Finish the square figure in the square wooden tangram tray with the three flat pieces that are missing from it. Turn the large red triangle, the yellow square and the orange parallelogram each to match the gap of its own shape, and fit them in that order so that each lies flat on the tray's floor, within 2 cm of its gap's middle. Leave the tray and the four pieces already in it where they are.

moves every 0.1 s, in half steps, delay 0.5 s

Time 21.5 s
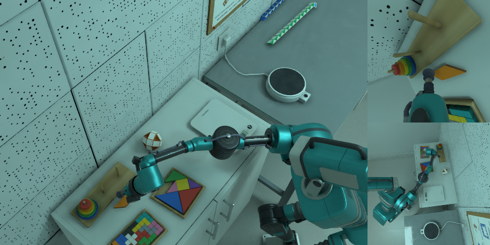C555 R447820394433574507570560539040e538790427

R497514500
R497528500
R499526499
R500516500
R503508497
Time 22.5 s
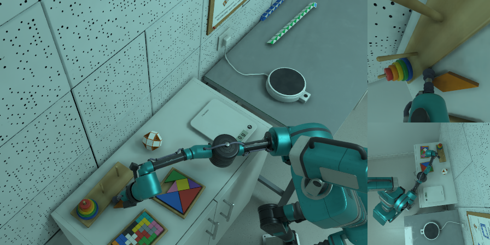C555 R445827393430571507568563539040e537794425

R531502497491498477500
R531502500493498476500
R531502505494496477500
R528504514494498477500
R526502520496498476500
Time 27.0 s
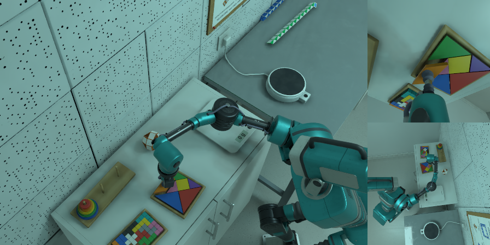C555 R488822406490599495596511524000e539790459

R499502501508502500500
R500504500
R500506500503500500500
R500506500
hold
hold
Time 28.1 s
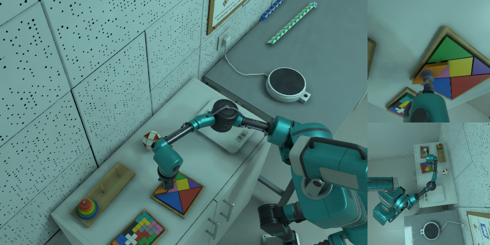C555 R488824406490599500597510524000e538790458

R500514500
R500512500
R500508500
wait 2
R500502500500500500530
hold
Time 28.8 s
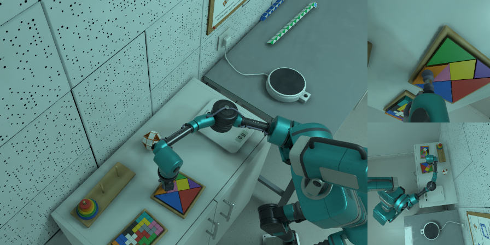C555 R488827406490599500597510524000e538791458

hold
hold
hold
hold
hold
hold
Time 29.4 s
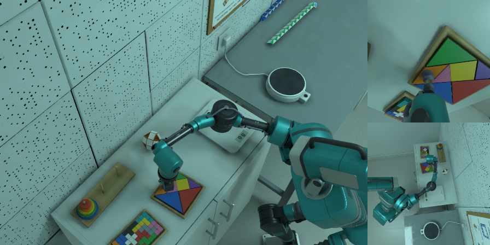C555 R488827406490600500597510524040e538791458

R501476501
R509452503
R530436507501500496500
R551430514500500492500
R562430519500498489500
R564436521500500486500
R548450514
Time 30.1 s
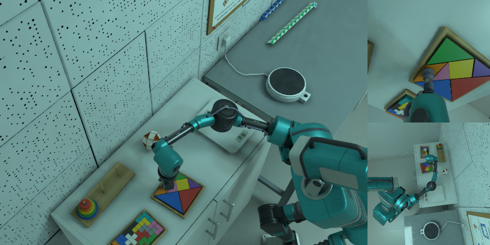C555 R489822406490599500597510524040e539789459

R527464507500500494500
R511480503
R503492500
hold
hold
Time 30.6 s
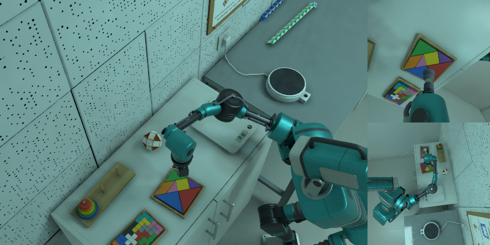C555 R504805410498600500597502524040e542782465

hold
hold
hold
hold
hold
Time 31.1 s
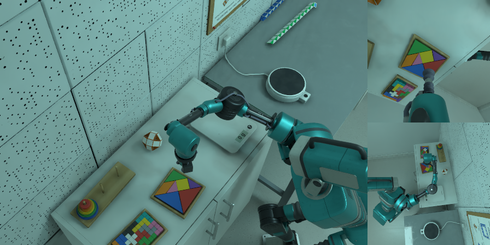C555 R505802411500600500597500524040e543781465

hold
hold
hold
hold
hold
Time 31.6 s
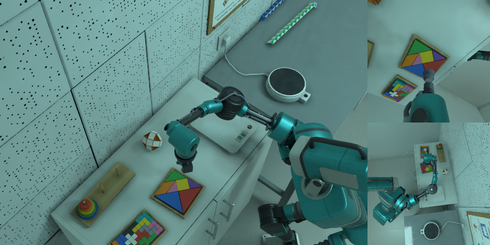C555 R505802411500600500597500524040e542781465

done
